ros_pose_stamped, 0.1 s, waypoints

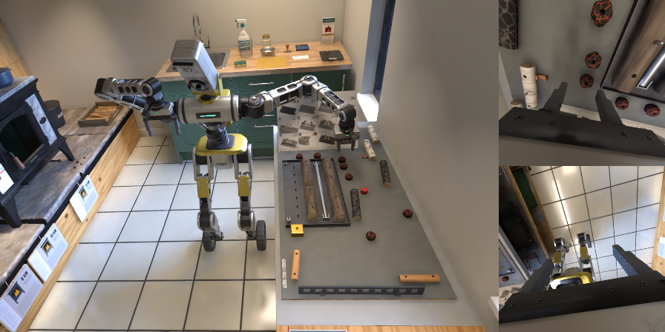R 303 -157 337, 0 0 -100, 0 -100 0, 110. L 144 653 99, -13 7 -99, 0 -100 -7, 54. Base. Camera 1505 333 1037, -80 -9 -60, -5 99 -9
right_pose: {position: {x: 0.3032, y: -0.1574, z: 0.3371}, orientation: {x: -1.000, y: 0.000, z: 0.000, w: 0.001}}
right_gripper: {position: 0.1100}
left_pose: {position: {x: 0.1435, y: 0.6530, z: 0.0994}, orientation: {x: -0.997, y: 0.000, z: 0.064, w: 0.034}}
left_gripper: {position: 0.0537}
base: {forward: 0.0000, left: 0.0000, turn_left: 0.000}

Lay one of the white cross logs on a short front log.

right_pose: {position: {x: 0.3023, y: -0.1582, z: 0.3374}, orientation: {x: -1.000, y: 0.000, z: 0.000, w: 0.000}}
left_pose: {position: {x: 0.0865, y: 0.7552, z: 0.0995}, orientation: {x: -0.995, y: -0.001, z: 0.081, w: 0.049}}
